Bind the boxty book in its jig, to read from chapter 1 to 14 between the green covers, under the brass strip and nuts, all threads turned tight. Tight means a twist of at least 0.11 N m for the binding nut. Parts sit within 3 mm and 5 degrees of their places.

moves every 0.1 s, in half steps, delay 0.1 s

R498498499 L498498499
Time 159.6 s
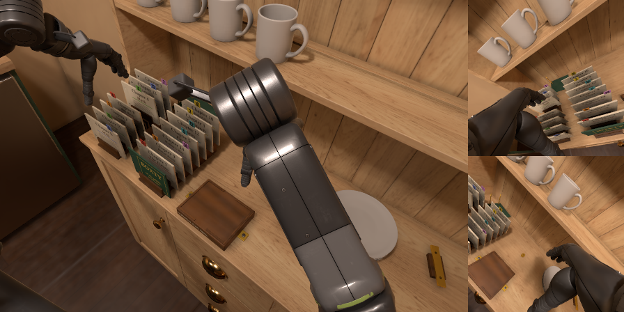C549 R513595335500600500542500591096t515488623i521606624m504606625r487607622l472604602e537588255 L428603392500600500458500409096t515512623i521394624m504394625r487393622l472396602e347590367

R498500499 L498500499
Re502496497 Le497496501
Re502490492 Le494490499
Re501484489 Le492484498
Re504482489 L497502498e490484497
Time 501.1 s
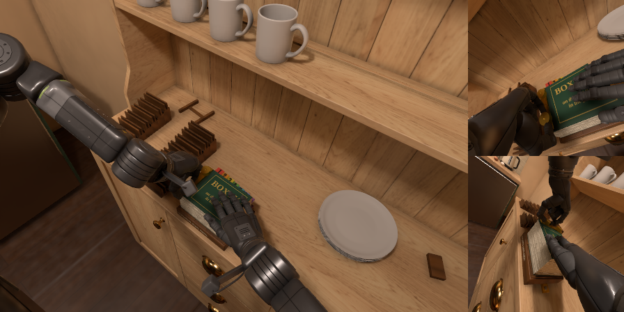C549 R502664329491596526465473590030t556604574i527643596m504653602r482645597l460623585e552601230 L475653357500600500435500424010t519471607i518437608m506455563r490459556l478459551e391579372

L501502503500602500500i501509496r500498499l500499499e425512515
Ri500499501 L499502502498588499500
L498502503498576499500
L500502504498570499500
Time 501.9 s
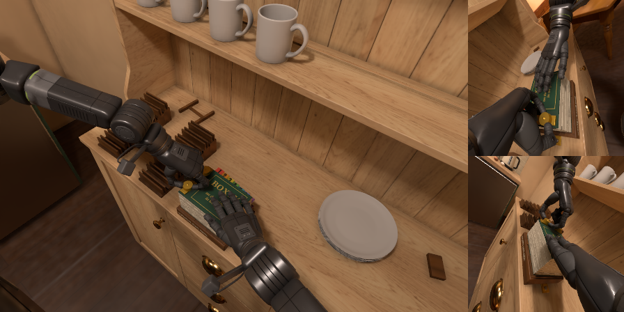C549 R502664329491596526465473590030t556604574i527644597m504653602r482645597l460623585e552601230 L475653357501600500404501526010t518471607i518437609m506455563r490457556l478458550e376592377

L501502503500588500500
L501502503500596500500
L502500501500602500500
Rm501477519 L502500501500604500500
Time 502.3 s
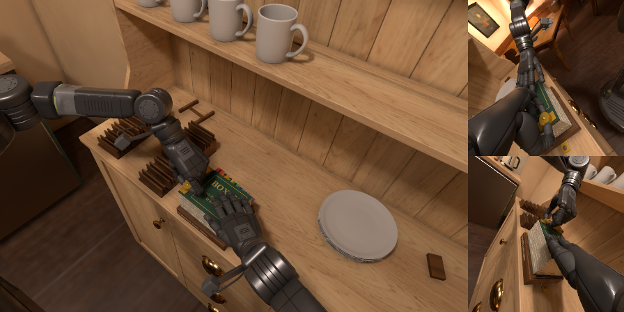C549 R502664329491596526465473590030t556604574i527644597m504654602r482645597l460623585e552601230 L475653357501600500440501580010t518471607i518437609m506455563r490457556l478458550e387607377

L500500500502604501500
L500500500502590501500e587494476
L500500500502570501500i502509496e572480479
L500500500502544501500t499498498i501504498
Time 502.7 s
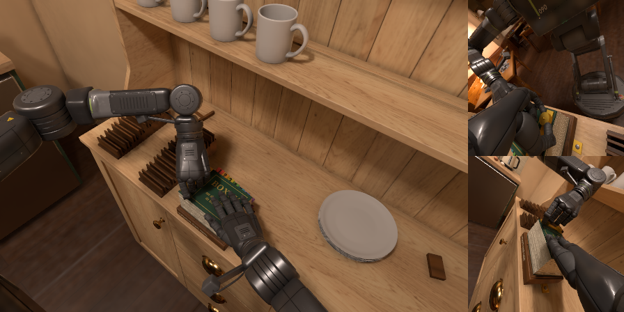C549 R502664329491596526465473590030t556604574i527644597m505654602r482645597l460623585e552601230 L475653357501600499499501600010t518471607i518437609m506455563r490457556l478458550e403607372

L499500502502522501500t500501500i499500500
L499500502502506501500i499499500
L499500502502498501500t500502500i500498500
L499500502502480501500t500503500i500497500
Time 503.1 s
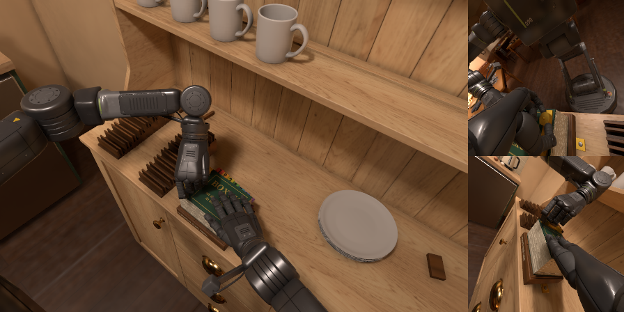C549 R502664329491596526465473590030t556604574i527644597m505654602r482645597l460623585e552601230 L475653357501600500508500600012t518472607i517436609m506455563r490457556l478458550e406606371

Rm500476519 L499500502500458500500t499504500i499495500
L498500503500430500500t499506500i499491500m500501505r500502504l500502504e437498522
L498500503500406500500t499503500i499492499m500502507l500501503
L498498503500390500500i500497499m500502508r500502507l501502506e400484522
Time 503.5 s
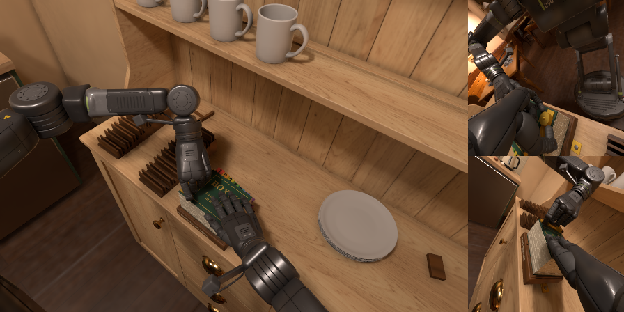C549 R502664329491596526465473590030t556604574i527644597m504653602r482645597l460623585e552601230 L475653357500600501464500593021t517478607i517428608m506456567r490459559l478459553e394606375

L498500503498384499500i500501499m500500506r500500504l501501502
L498498503498396499500i500502500m500499504r500500503l501502503e424452508
Ri500499502 L497498501498410499500r500500502l501501503
Rm500476520 L499498502499420497500r500500502e465436496
